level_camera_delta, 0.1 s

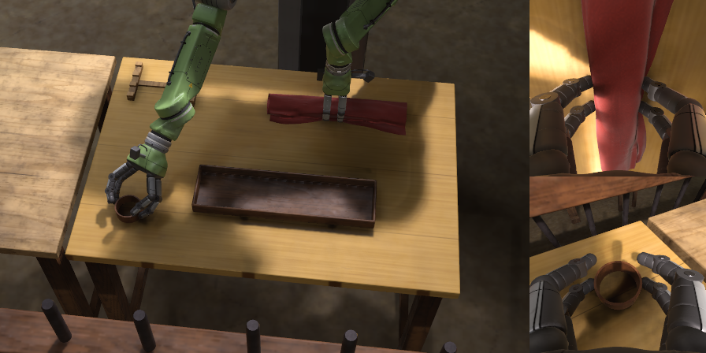R -337 1554 984, -46 50 -74, -85 0 53, 48, tips 18 -33 146, 18 32 146, -18 37 146, -18 -38 146. L 165 1574 1294, 0 100 0, -10 0 -100, 54, tips 18 34 148, 18 -35 147, -18 -35 147, -18 35 147. Base. Camera 1589, -1 83 56, 100 1 0

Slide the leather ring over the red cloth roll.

R500500500500500500504t500498501i500503501m500497500r500504500 L500502501500500500494t500496498i500505499m500512500r500489500 B500500500
